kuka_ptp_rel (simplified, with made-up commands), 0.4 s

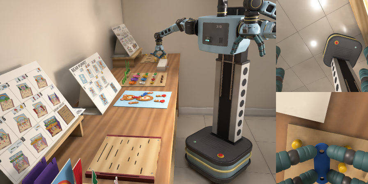R joints 88 129 -117 55 -71 68 134, -54 -749 816, 0 0 -100, 84 -55 0, 10, tips 19 -13 109, 19 13 109, -19 13 109, -19 -13 109. L joints 116 86 -86 121 -72 114 -37, 341 354 1087, 0 0 -100, 25 -97 0, 112, tips 19 66 131, 19 -66 131, -19 -66 131, -19 66 131. Torso joints 662. Base. Camera 1393 929 1343, -53 -77 -37, -81 59 -7

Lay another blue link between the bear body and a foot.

R: PTP_REL {A1 -8.91, A2 4.66, A3 7.45, A4 24.25, A5 -4.48, A6 -3.19, A7 12.12}
R: GRIP(0.0)
L: PTP_REL {A1 0.05, A2 -0.13, A3 0.05, A4 -0.08, A5 0.07, A6 0.08, A7 0.07}
